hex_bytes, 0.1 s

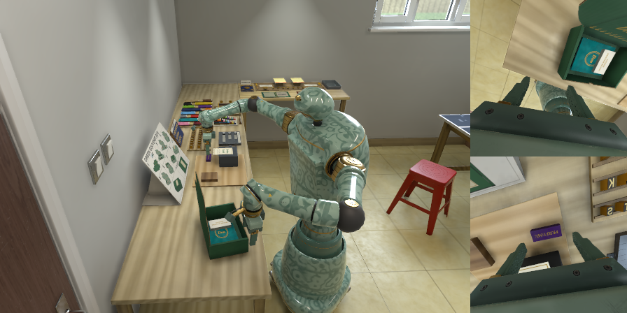R -163 914 1658, 1 100 1, -1 -1 100, 91. L 49 808 836, -5 99 16, -27 -17 95, 72. Base. Camera 990, 0 50 86, 100 0 0

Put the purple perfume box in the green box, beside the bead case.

8087F484B8008008002B6800800800800800800577800800800
